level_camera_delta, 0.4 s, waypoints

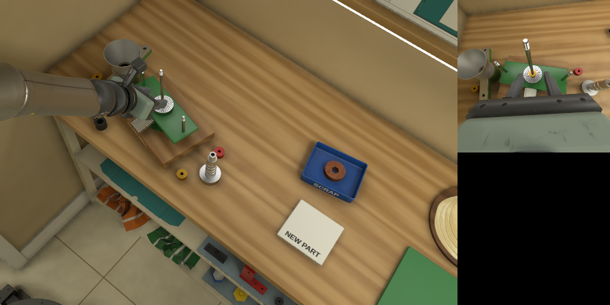R -95 894 644, 43 71 56, 79 0 -61, 43. Base. Camera 1052, 8 87 49, 100 -10 0

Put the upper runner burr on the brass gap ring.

R553493446500514500517 B500500500
